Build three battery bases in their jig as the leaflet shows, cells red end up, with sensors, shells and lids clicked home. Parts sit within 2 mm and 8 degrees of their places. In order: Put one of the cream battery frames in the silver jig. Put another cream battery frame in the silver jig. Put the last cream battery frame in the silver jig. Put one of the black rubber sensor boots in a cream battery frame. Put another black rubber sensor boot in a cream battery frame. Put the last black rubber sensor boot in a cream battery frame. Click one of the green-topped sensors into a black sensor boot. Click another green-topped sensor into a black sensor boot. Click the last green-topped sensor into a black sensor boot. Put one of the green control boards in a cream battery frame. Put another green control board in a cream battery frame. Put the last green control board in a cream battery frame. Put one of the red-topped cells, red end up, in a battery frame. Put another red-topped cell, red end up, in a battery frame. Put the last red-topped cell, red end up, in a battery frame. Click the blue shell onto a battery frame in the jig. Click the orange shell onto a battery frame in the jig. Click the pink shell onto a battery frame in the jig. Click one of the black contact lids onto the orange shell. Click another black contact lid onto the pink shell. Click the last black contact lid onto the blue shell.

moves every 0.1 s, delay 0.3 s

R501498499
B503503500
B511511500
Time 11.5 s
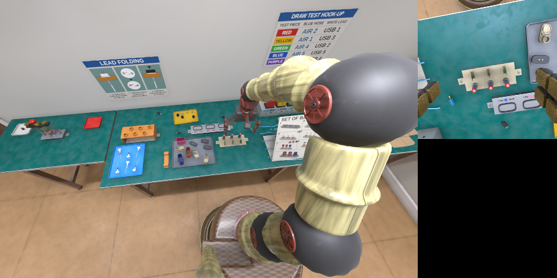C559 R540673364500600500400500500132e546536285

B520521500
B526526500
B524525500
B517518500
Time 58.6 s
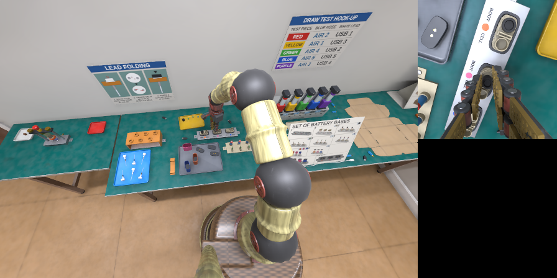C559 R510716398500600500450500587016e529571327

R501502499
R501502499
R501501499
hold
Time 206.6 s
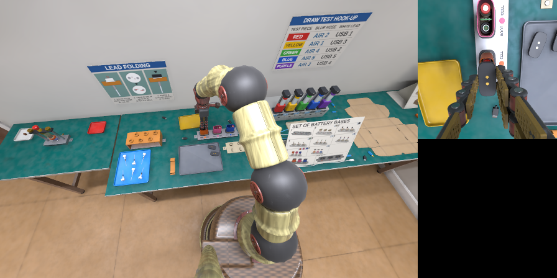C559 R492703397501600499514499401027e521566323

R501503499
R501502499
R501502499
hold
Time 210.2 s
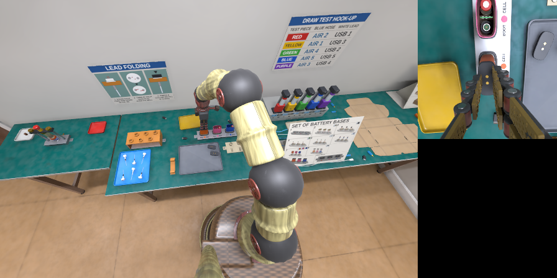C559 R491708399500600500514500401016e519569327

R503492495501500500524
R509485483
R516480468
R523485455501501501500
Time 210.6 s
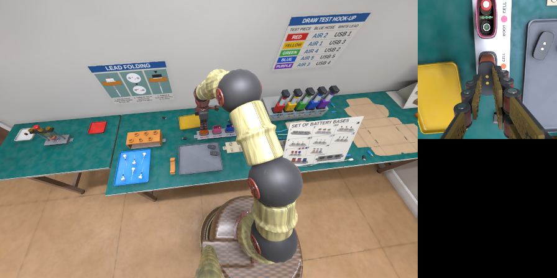C559 R492708398500600499514499401016e520568325

R525496451
R523511454499501500500
R519521464499501499500
R512527477
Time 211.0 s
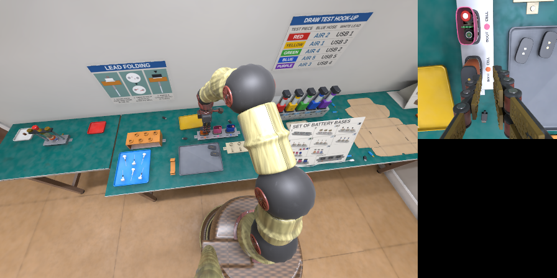C559 R499703384500600501513501401023e526557313

R506527488
R502522495
R501515498
R501506499
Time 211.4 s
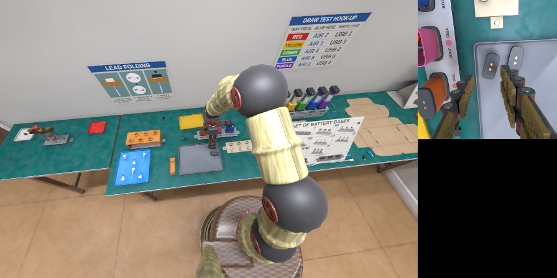C559 R505712372500600500512500401040e526559313

hold
hold
hold
R501500499500503500460
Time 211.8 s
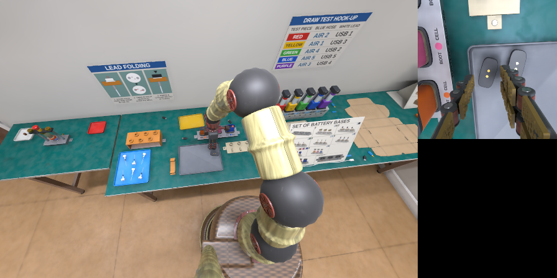C559 R505718371500600500513500401040e525562315

R501501499500505500500
R501501499500506501500
R500500499500506501500
R501500499500506500500
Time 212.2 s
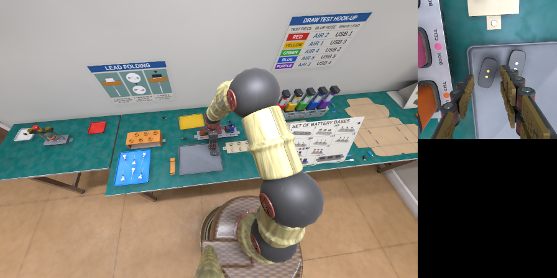C559 R505718371501600500509500400040e525562316

R501501499500507500500
R500503499500511500500
R500505499500514500500
R501509499500510500500
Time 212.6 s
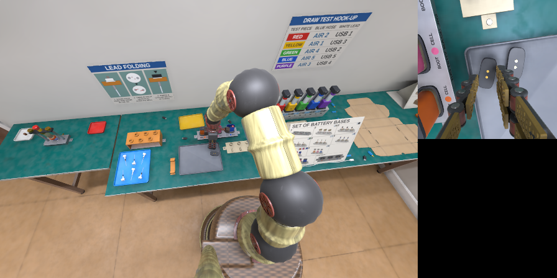C559 R505719371500600500501500400019e525563316

R501513499
R501511498501501500500
R501506498
R501501499
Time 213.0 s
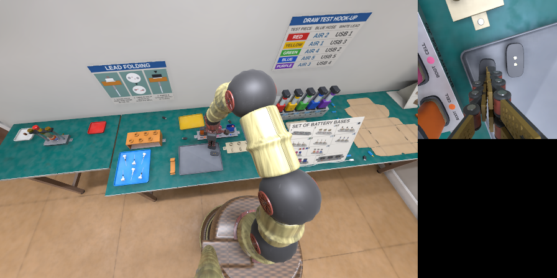C559 R505722371500600499487499401000e524565318

R500501499
R498501497
R494501495
R492501494
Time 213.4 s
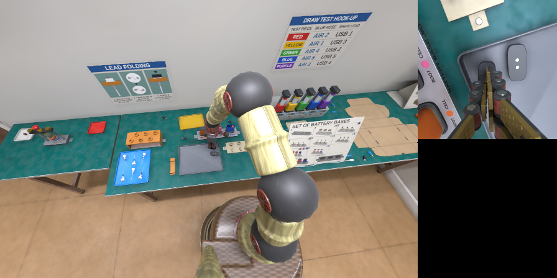C559 R505725371500600500486500401000e524566319

R492501493
R492501493
R492501493
R492501494
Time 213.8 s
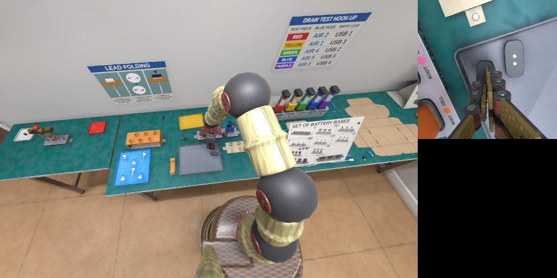C559 R502725370500600501486501401000e522566318

R492501494
R492501494
R493501493
R496501495
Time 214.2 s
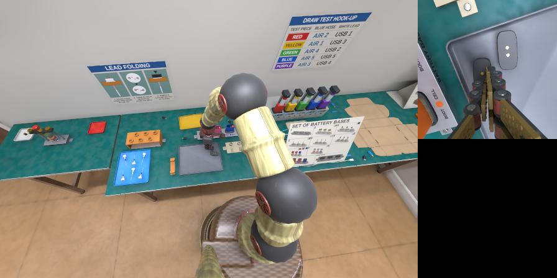C559 R499725368501600501486501401000e520566317

hold
hold
hold
R501492499499502501534
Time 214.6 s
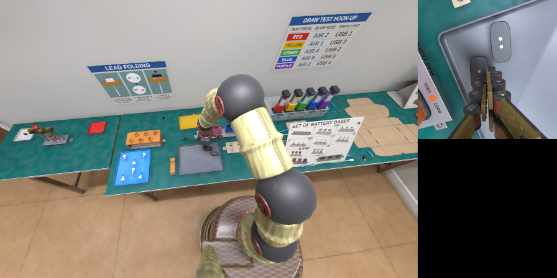C559 R497725366501600501486501401000e519566317

R501483499499504500500
R502477500500504500500
R502480500501503500500
R502488500
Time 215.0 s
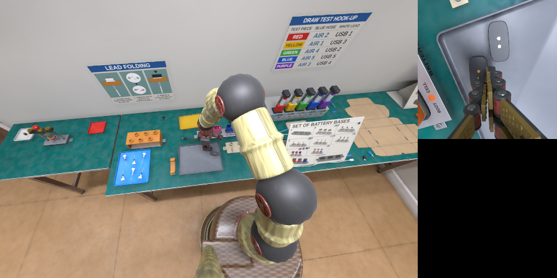C559 R497722366501600500483500401000e520564315

hold
R501499500
hold
hold
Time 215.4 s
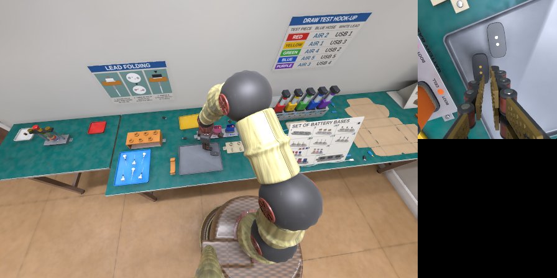C559 R497718366500600501481501402018e521561313

hold
hold
hold
R510498494500498500500
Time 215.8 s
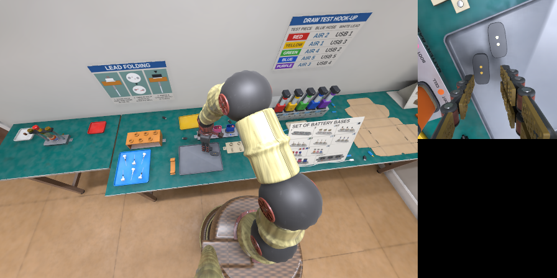C559 R497718366500600500481500402040e521561313

R519498488500495500500
R526498484500493501500
R526498485500492501500
R522499488500493500500
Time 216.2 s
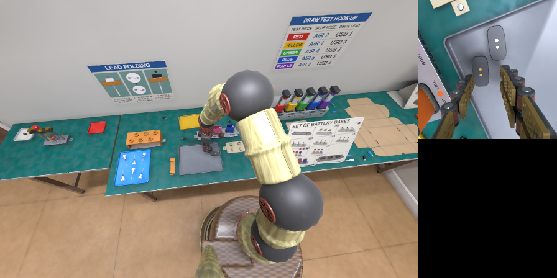C559 R501718364500600500484500401040e523560312

R515499491
R508499494500498499500
hold
hold
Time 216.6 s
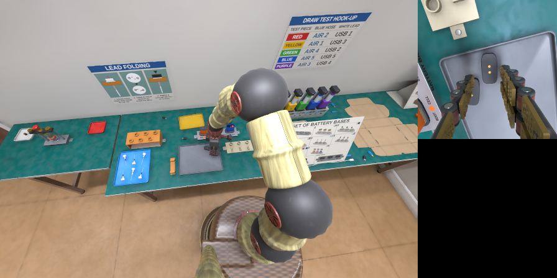C559 R509718359500600500493500400040e527558310

hold
R500500500500501500500
R500504500
R500513499500501500500
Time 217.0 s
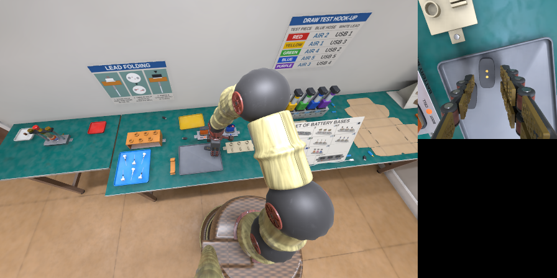C559 R510718359500600500494500400040e527558310

R501520499
R501517499
R501508499
hold
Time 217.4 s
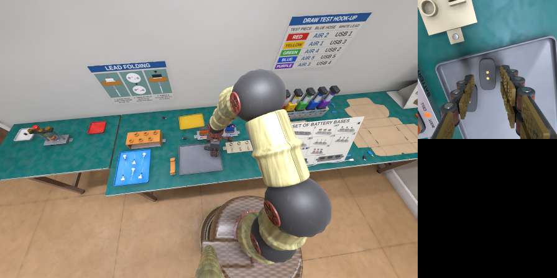C559 R509723359500600500492500400040e526561313

hold
hold
R501499500500500500480
hold
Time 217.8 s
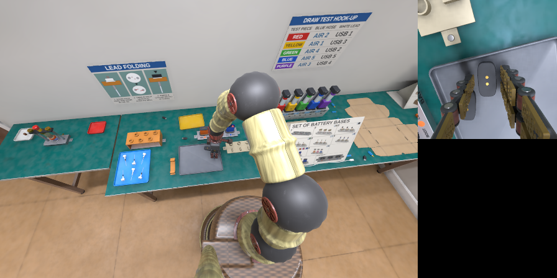C559 R509726359500600500492500400040e526563314

hold
hold
hold
hold
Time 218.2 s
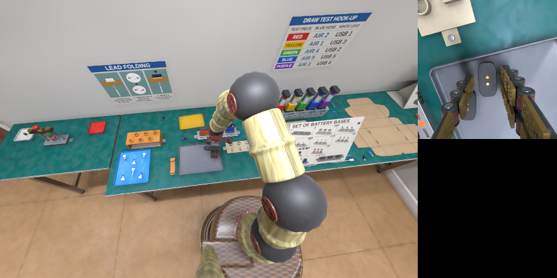C559 R509726359500600500492500400039e526563314

R501498499
hold
hold
hold
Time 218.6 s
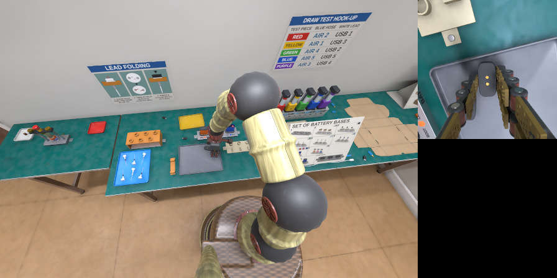C559 R509726359500600500492500400027e526563314

R501487499
R501473501500499501500
R501458507500497501500
R503452513500496500500
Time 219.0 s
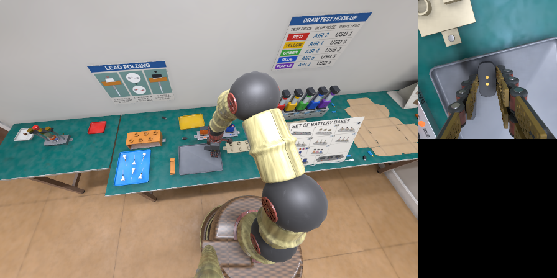C559 R510723359500600500493500400027e526562313

R504452527500494499500
R506458539499493499500
R507468549499493500500
R508477554500493500500
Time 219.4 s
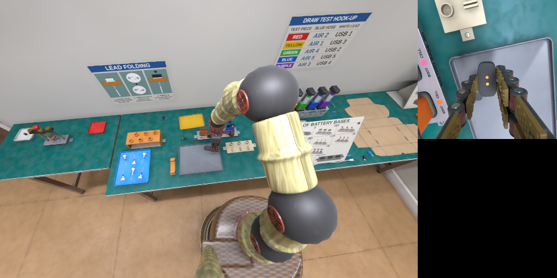C559 R510707365500600501498501400027e530553306

R508486554500494500500
R507491551501495500500
R506499541501496500500
R505506530501497500500
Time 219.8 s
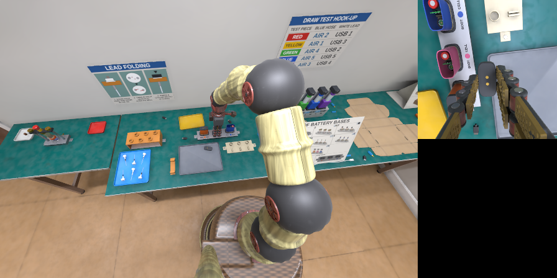C559 R512697386500600499508499400027e532555313

R504511516
R502512505
R501507499
hold
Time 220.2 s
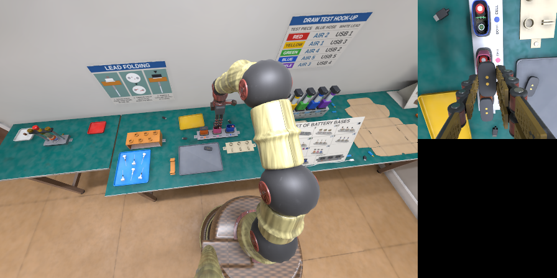C559 R514699399500600499512499401027e532562321

R501498499
hold
hold
hold
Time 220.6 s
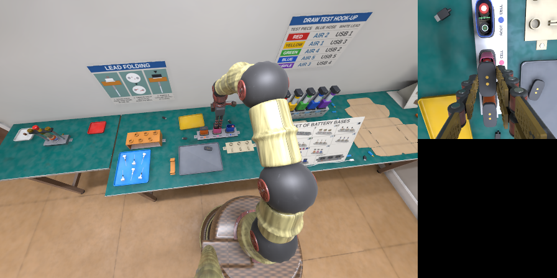C559 R514701400500600500512500401027e532563322

R501499498
R501501498
R501506498
R501509499
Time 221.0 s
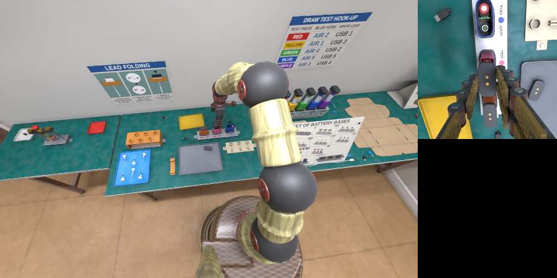C559 R514702400500600500512500401027e532563322

R501511499
R501510500
R501508499
R501504499501500500500
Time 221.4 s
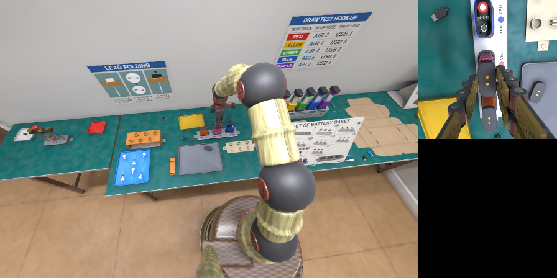C559 R514705400500600499512499401027e532565324

R501501498
R501501498
hold
hold
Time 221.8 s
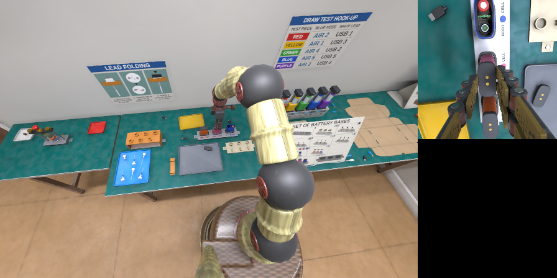C559 R514708399500600500512500401027e532566325

hold
R501499499500500500510
R501499499500500500507
hold
hold
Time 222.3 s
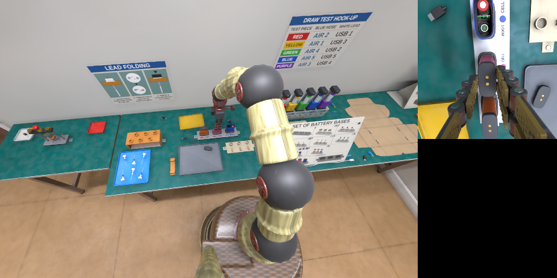C559 R514709400500600500512500401027e531567325

hold
hold
R501497499
R501492499
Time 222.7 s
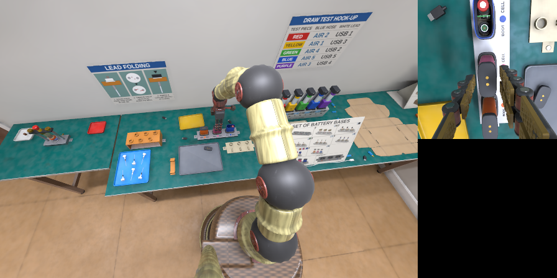C559 R514709399500600500512500401035e531567325

R501488499500500500482
R501490499
hold
hold
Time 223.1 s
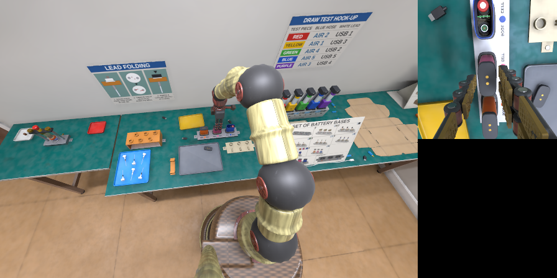C559 R514706400500600500512500401028e532565324

hold
R501500499
R501501499
R501503499
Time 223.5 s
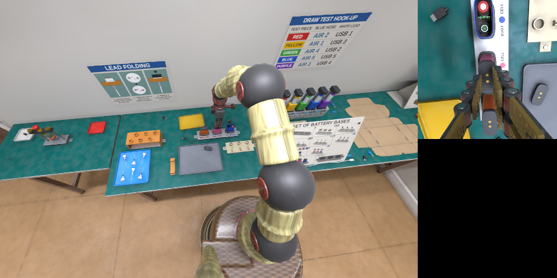C559 R514706400500600500512500401016e532565324

R501504499
hold
hold
R501505499
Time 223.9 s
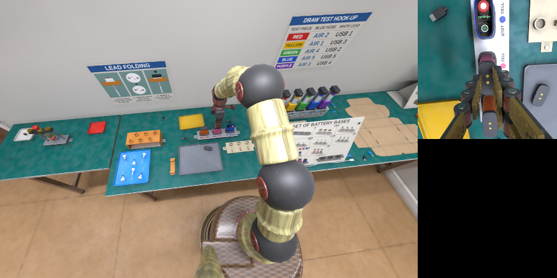C559 R514708400500600500512500401016e531566325

R501509499
R501511498
R501513498
hold
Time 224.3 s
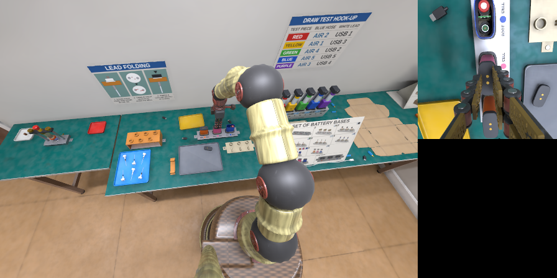C559 R514708401500600500512500401016e531567326

hold
R502503498
R501494496500500500521
R497486486501502500500
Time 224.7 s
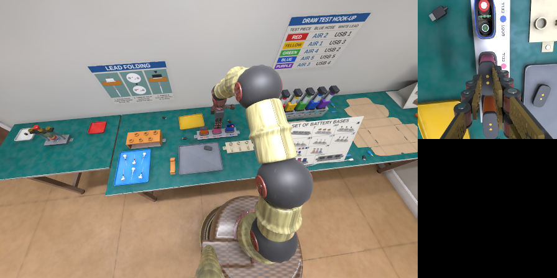C559 R514708402500600500512500401016e531568328

R491479474501504501500
R485482460501507501500
R482492454500510500500
R480502452500511500500
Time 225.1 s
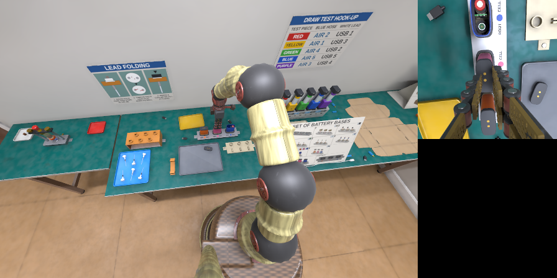C559 R512704394500600500509500400018e531562320

R481508456499512500500
R484516462499510500500
R488522470499508500500
R493525480499506501500
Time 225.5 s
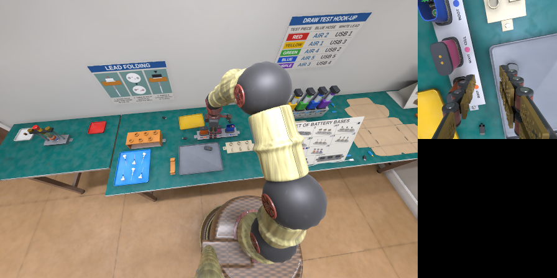C559 R505704377500600501494501400037e527556311

R497523489500504501500
R500518495500502501500
R501512498
R501506499
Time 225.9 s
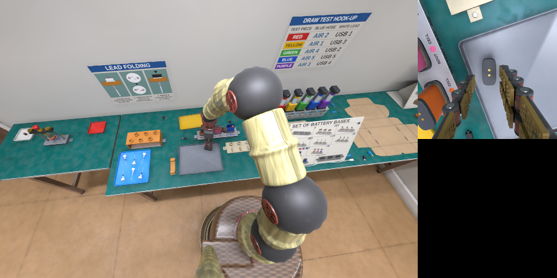C559 R501714368500600500485500401037e524559312

R501501499500500500500
hold
hold
R501501499500501500500
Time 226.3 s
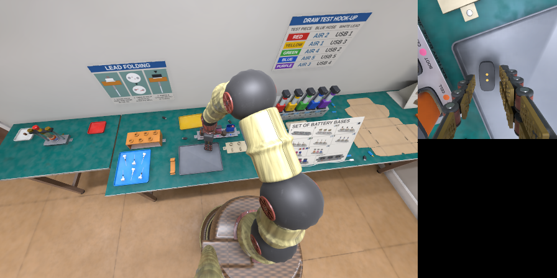C559 R501718368500600500484500401037e523561314

R501505500
R501513500
R501519500
R501516499
